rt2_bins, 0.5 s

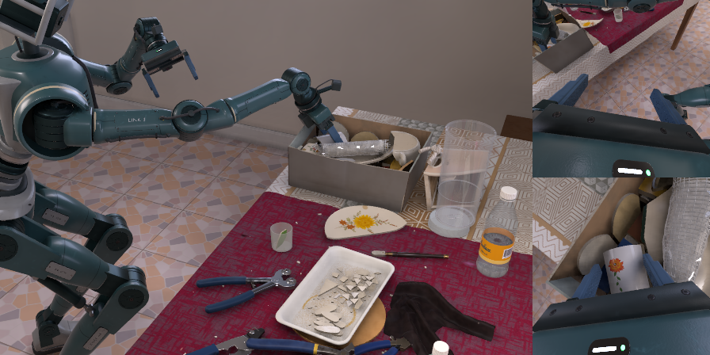R 762 -232 79, 53 0 -85, 5 -100 3, 74. L 391 26 186, 16 -83 -54, -95 3 -32, 110. Camera 46 -1662 912, 29 80 -52, 94 -35 0

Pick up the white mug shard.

0 127 127 121 128 128 128 85 128 128 128 128 128 128 0
